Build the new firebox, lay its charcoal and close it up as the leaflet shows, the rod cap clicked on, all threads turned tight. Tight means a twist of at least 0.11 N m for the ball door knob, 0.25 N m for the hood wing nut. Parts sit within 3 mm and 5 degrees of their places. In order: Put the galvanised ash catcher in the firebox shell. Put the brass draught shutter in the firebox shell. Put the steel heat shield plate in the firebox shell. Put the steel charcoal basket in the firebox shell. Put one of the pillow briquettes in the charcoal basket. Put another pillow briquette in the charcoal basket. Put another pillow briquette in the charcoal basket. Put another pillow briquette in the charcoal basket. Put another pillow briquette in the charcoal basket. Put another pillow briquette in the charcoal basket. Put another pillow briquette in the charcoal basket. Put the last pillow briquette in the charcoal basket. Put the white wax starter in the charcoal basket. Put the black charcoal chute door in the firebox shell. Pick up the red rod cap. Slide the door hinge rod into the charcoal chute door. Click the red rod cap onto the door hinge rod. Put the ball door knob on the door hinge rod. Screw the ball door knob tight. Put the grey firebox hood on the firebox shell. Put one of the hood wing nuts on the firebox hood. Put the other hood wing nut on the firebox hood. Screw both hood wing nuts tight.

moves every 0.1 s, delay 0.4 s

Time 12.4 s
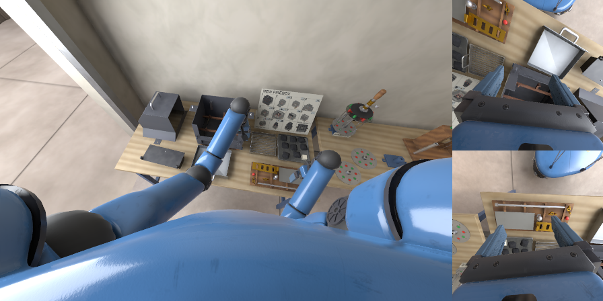C562 R596686308500600500400500494094e552653246 L515669358500600500400500494094e476632292

hold
B502496499
B507485497
B513471494
B518459492
B521452490
B522450490
B520454490
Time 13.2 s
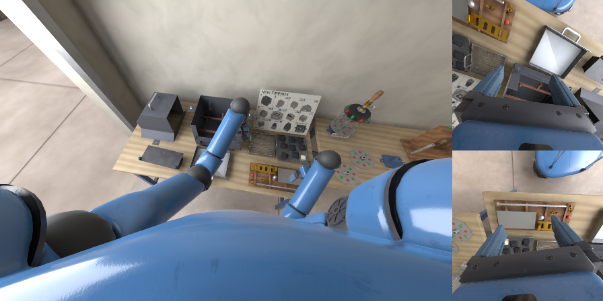C561 R597685309501600500400501494094e553653247 L517669359501600500400501494094e477632292

B516464492
B511477495
B504491498
hold
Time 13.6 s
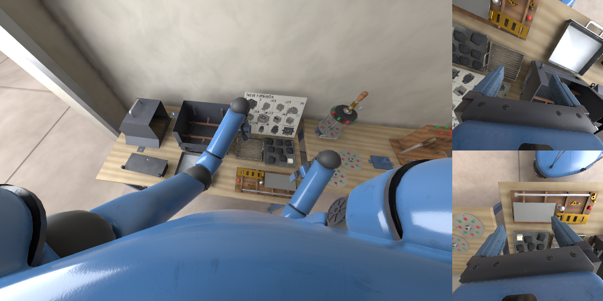C562 R595687308500600500400500494094e548653244 L515669358500600500400500494094e471632289

hold
hold
hold
hold
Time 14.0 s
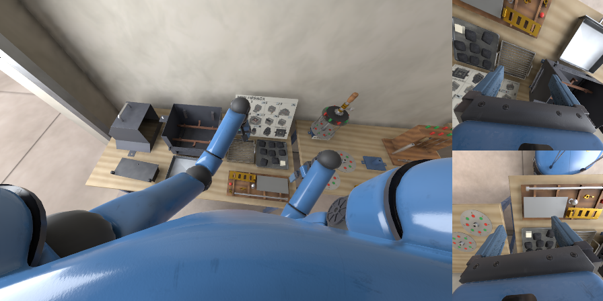C562 R595686308500600500400500494094e551653246 L515669358500600500400500494094e475632291

hold
hold
L498499499
hold
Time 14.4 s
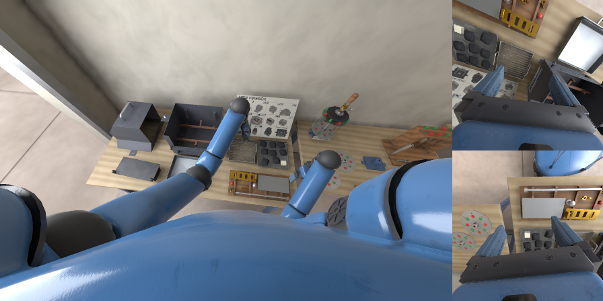C561 R596686308500600500400500494094e553653246 L516669358500600500400500494094e476632292

hold
R501504500e500504500 L501504500e500504500
R501512500e500511500 L501511500e500511500
R500519500e500518500 L501519500e500518500
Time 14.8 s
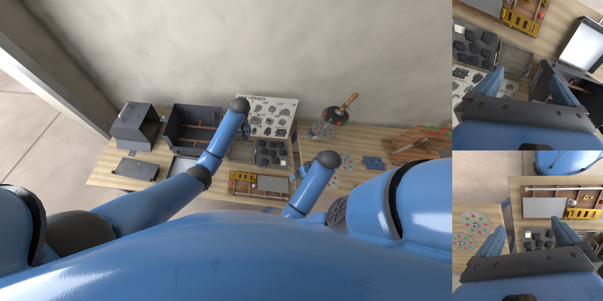C562 R596686308500600500400500494094e552653246 L515669358500600500400500494094e476632292

R500523500e499521499 L500524500e500521499
R499524500e499521499 L499524500e500521499
R499521500e500520500 L499521500e500520500
R500520500e500520500 L500521500e500520500
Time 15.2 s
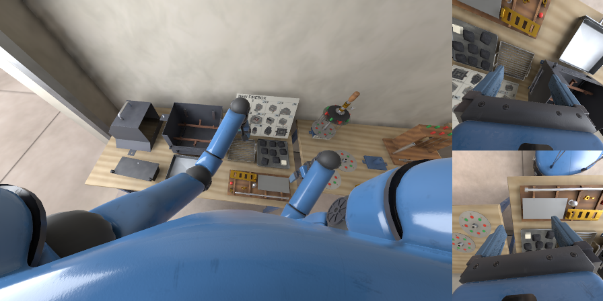C561 R596687308500600500400500494094e552652246 L515670358500600500400500494094e476631292

R501519500e500520500 L500520500e500520500
R500518500e500520500 L500518500e500520500
R500514500e501520501 L500513500e501519501
Re501513502 L500506500e501512501
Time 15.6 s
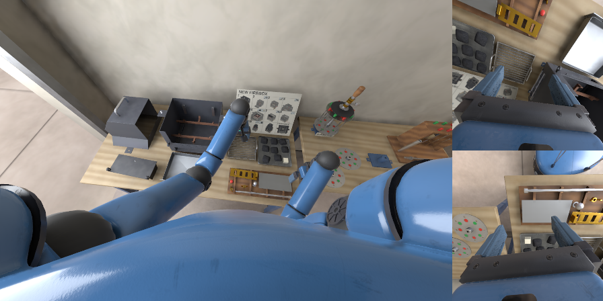C561 R596688308500600500400500494094e552651246 L515671358500600500400500494094e476631292

hold
hold
L500500499
hold
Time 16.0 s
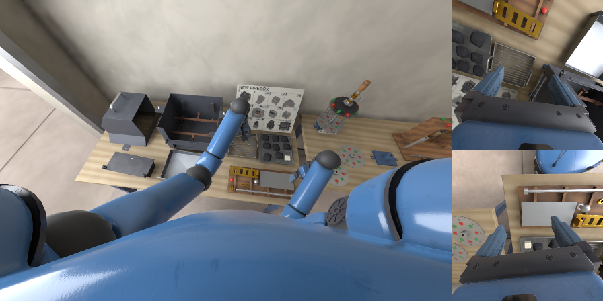C562 R596686308500600500400500494094e552652246 L515669358500600500400500494094e476632292

L499501499500500500460
L492507495501496498460
L483515490502492496460
L470522484502488495500
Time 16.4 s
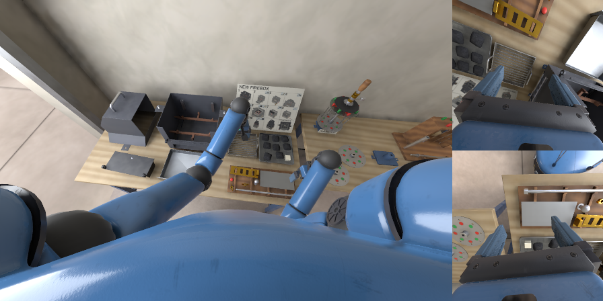C561 R596686308500600500400500494094e552653246 L515669358500600500400500494094e476632292

L460525480502483494460
L454524478502480494460
L450521478501479496463
L449518479500479498500
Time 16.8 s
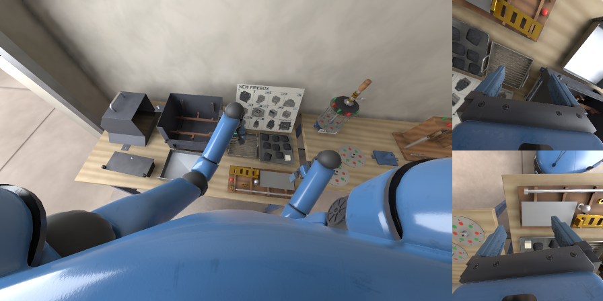C562 R596686308500600500400500494094e552653246 L510674355504600502401504486083e472636288

L448516480499477499500
L447515478498476500500
L446515477498476501500
L447515476498476501500
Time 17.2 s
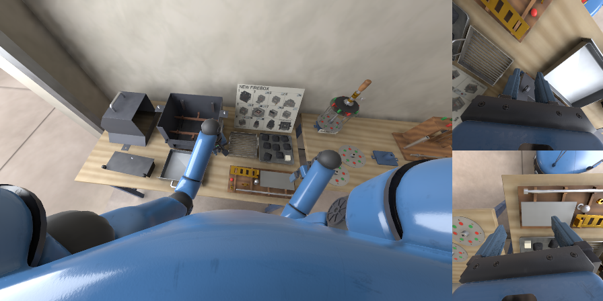C561 R596686308500600500400500494094e552653246 L489684346510599507411512457026e458647272

L448515475497475502500
L450516473496475503500
L453517471495475503500
L457520471495476503500
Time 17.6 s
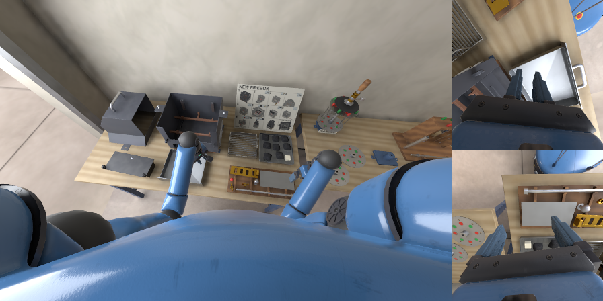C562 R596686308500600500400500494094e552653246 L465690336508599508433511427024e449652256

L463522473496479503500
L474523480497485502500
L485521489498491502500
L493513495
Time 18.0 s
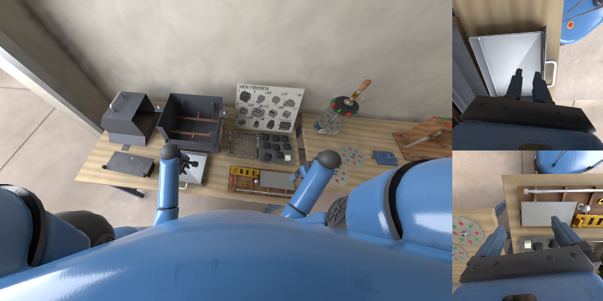C561 R596686308500600500400500494094e552653246 L444698323503600504465505406024e446653244

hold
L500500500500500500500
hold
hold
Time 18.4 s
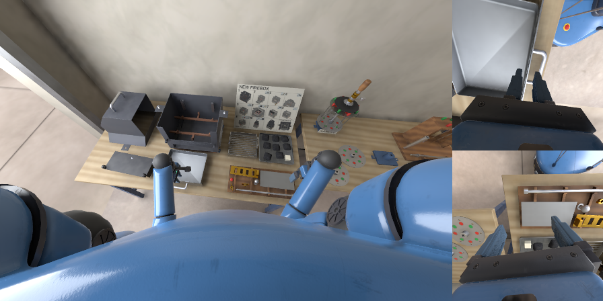C561 R596686308500600500400500494094e552653246 L434707316500600500485500401024e448653237

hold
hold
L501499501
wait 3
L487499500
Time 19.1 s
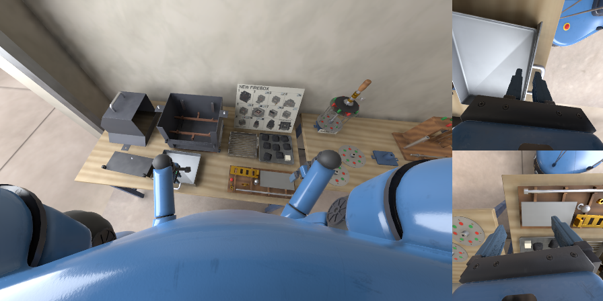C561 R596686308500600500400500494094e552653246 L433708316500600500485500401024e448653237

L476498500
L476500499500499500500
L482502498
L490502499
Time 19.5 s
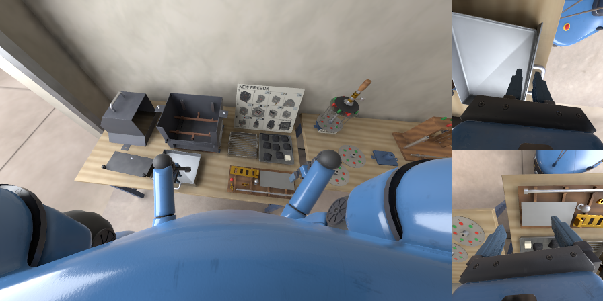C561 R596686308500600500400500494094e552653246 L433707316500600500485500401024e447653237

hold
hold
hold
L500510500
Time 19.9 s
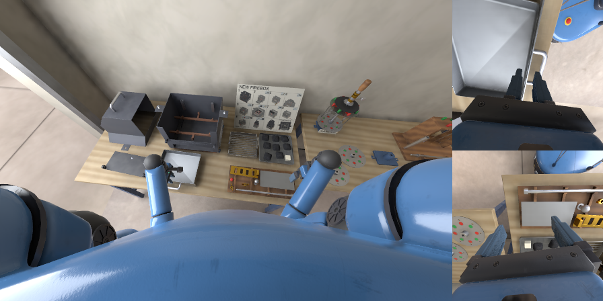C562 R596686308500600500400500494094e552653246 L424708315500600500486500401024e448653239

L500521500
L500526499
L500527500
L501526500
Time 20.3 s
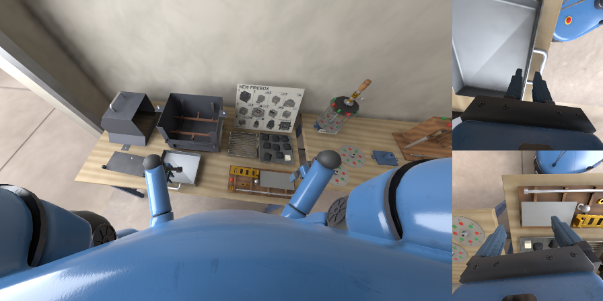C561 R596686308500600500400500494094e552653246 L423708316500600500486500401024e447653239

L501521500
L500512500
hold
hold
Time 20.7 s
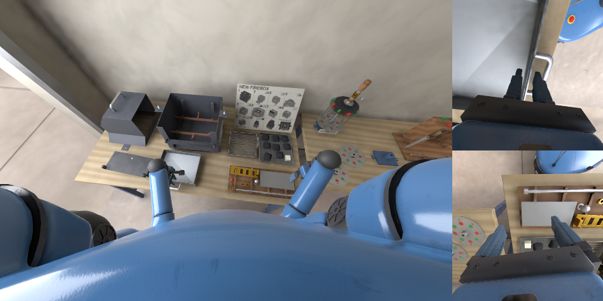C561 R596686308500600500400500494094e552653246 L423720316500600500486500401024e448653240

L500500499499500500476
hold
hold
R500500500
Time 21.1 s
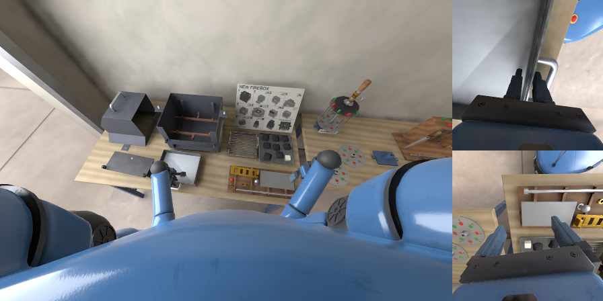C562 R596686308500600500400500494094e552653246 L423725316500600500485500401024e447653240

hold
hold
hold
hold
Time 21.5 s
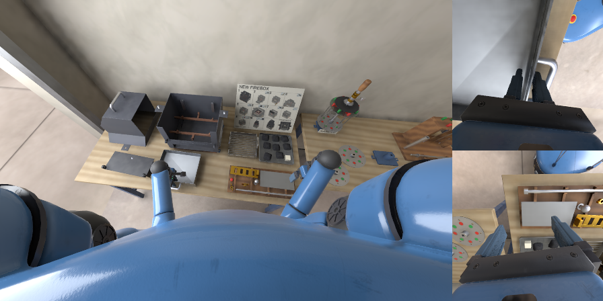C562 R596686308500600500400500494094e552653246 L423725315500600499485499401016e447653241

L500487500
L500475500
L500468501
L501466500
L502473501503498501500
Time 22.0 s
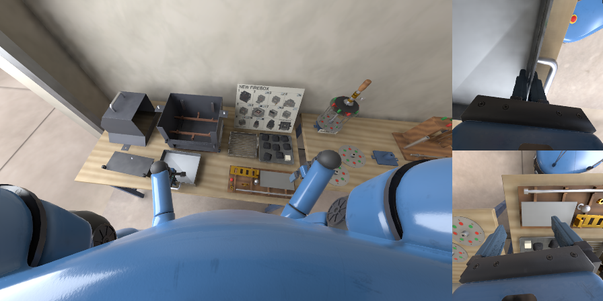C561 R596686308500600500400500494094e552653246 L423725316500600500486500401010e447653240

L506486498504497501500
L517498495504497501500
L527504493504497501500
L535504494504497500500
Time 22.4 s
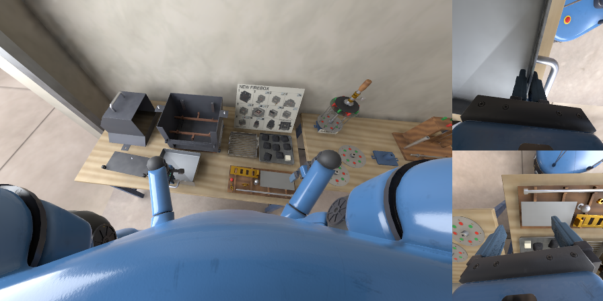C562 R596686308500600500400500494094e552653246 L424713315500600497485497401011e448653240

L539502497505497498500
L531501501505497498500
L520501503504498498500
L509499504504499498500
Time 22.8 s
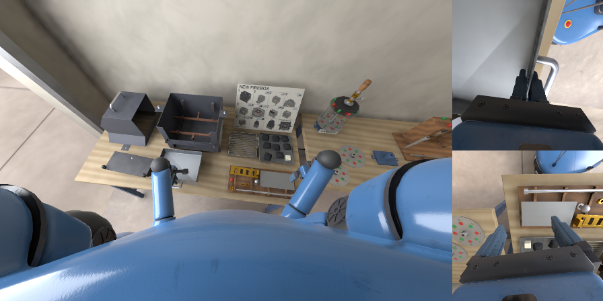C562 R596686308500600500400500494094e553653246 L431712313497600500491500400011e448652234

hold
L500497501
L500497500503500500500
hold
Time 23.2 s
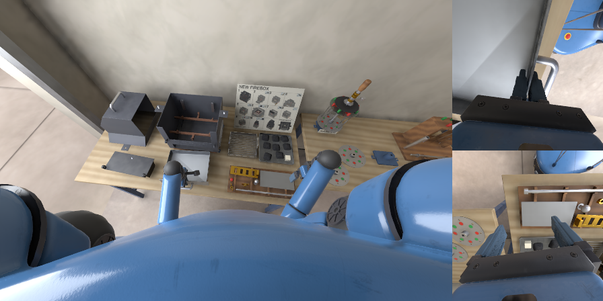C562 R596686308500600500400500494094e552653246 L444713313499600503495503400011e447652231

L501497500503500500500
hold
L500498502503500500500
L500499506504500500500
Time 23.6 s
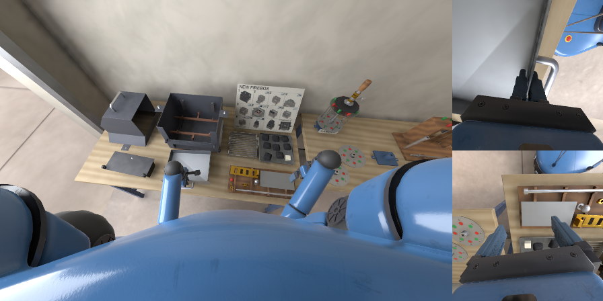C562 R596686308500600500400500494094e552653246 L444714313500600505496505400011e447652230

L501500511505500500500
L502500513505500500500
L503499513
L504498510
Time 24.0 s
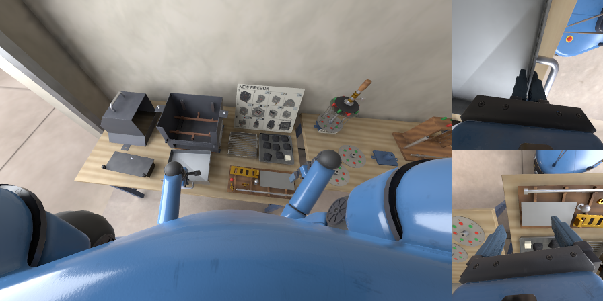C562 R596686308500600500400500494094e552653246 L444714313500600506496506400011e447652230

L504497508
L505497507
L505497507
L503497509503501499500
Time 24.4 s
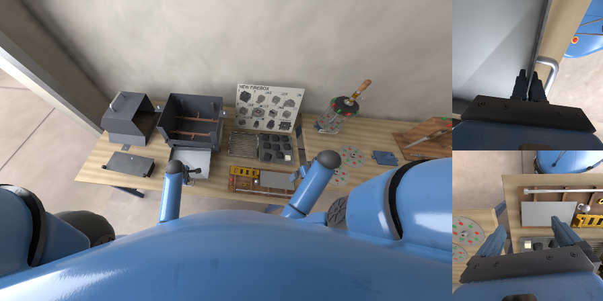C562 R596686308500600500400500494094e552653246 L445715318500600509496509400011e447652233

L501497513
L499498517503503500500
L497498520502504500500
L496497526502505500500
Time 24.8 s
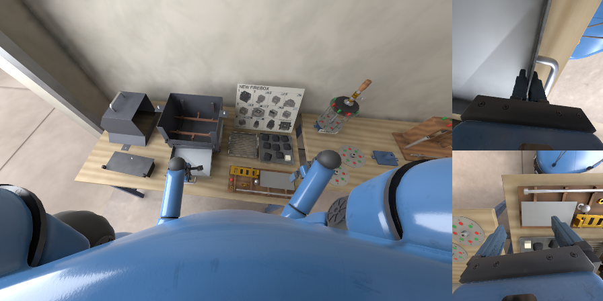C562 R596686308500600500400500494094e552653246 L447715321500600509496509400011e447652236

L496497531503505500500
L498497535
L501496537503502500500
L503496537
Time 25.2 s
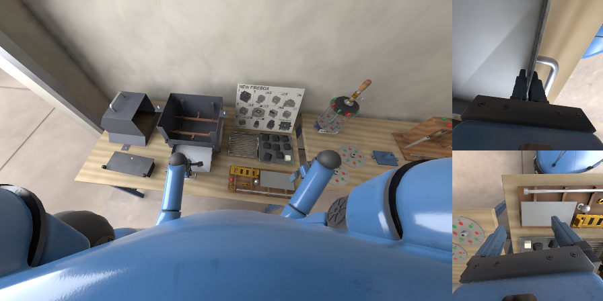C562 R596686308500600500400500494094e552653246 L446715329501600509493509401011e447653243

L504497534
L504498526
L503500517501499500510
L501500508501499500507
